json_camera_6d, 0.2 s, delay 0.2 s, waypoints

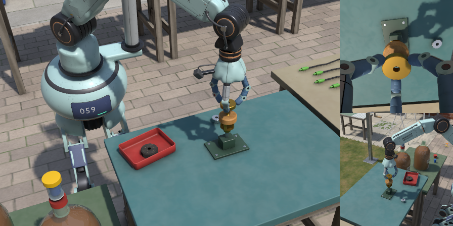R 169 -31 1194, 5 80 60, 27 -59 76, 41, tips 0 -28 146, 25 14 146, -25 14 146. Camera 871, -5 -80 -60
{"arm": {"position": [0.169, -0.031, 1.194], "rotation": [-0.962, -0.121, 0.246, 0.269, -0.589, 0.762], "gripper": 0.041, "thumb": [0.000, -0.028, 0.146], "index": [0.025, 0.014, 0.146], "middle": [-0.025, 0.014, 0.146]}}

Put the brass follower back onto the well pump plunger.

{"arm": {"position": [0.169, -0.023, 1.199], "rotation": [-0.962, -0.121, 0.246, 0.269, -0.589, 0.762], "gripper": 0.026, "thumb": [0.000, -0.019, 0.143], "index": [0.013, 0.006, 0.141], "middle": [-0.013, 0.009, 0.142]}}
